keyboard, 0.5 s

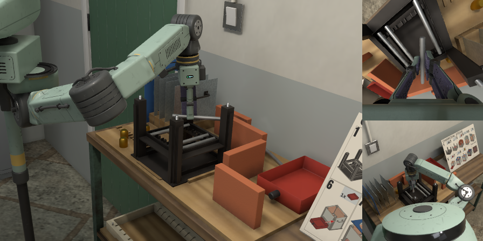R 42 448 1123, 8 100 0, -10 1 100, 11. Base. Camera 600, 1 39 92, 100 -4 0

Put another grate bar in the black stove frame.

> a37 r10 s17 i2 q21 l2 x11
